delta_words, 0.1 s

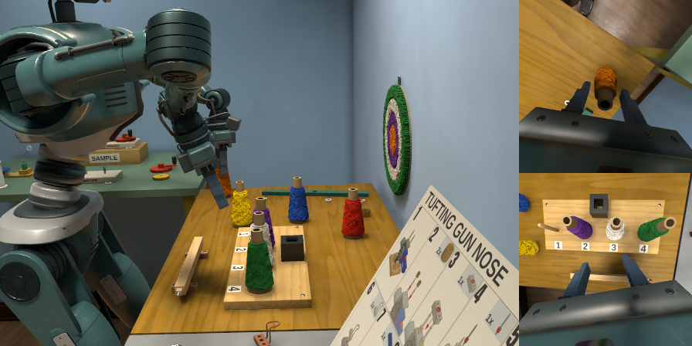R -97 326 1057, 31 95 7, 22 0 -98, 58. L -134 405 1601, -1 100 -1, -26 1 97, 54. Base. Camera 494, -1 26 97, 100 5 0

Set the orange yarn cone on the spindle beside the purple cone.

R right 0 L down 10 tipaway 0 B500500500
